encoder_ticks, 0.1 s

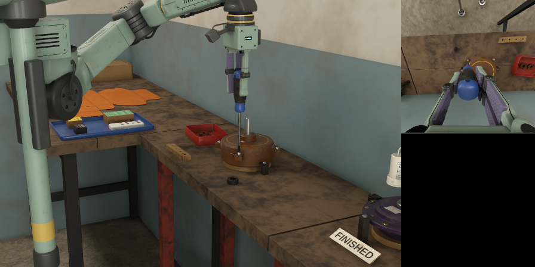R joints -21 111 68 103 65 105 115, 586 -258 1024, 2 0 -100, 41 91 0, 31. Torso joints 603. Base. Camera -400 -1068 1282, 69 66 -28, 69 -72 0
1813,3308,2824,3217,2787,3240,3351,31,603,0,0,2048

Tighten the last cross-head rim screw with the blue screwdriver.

1801,3358,2859,3212,2752,3200,3049,22,603,0,0,2048
